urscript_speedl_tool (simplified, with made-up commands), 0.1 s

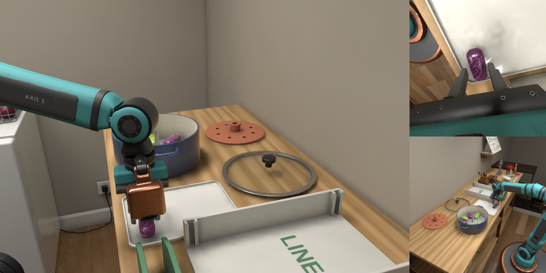R -145 476 665, 2 100 -9, 97 0 24, 43. Camera 1381, -1 39 92, 100 2 0

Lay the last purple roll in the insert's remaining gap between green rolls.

speedl(in_tool([0.006, 0.001, 0.039, 0.04, 0.01, -0.01]), a=5)
rq_move(160)
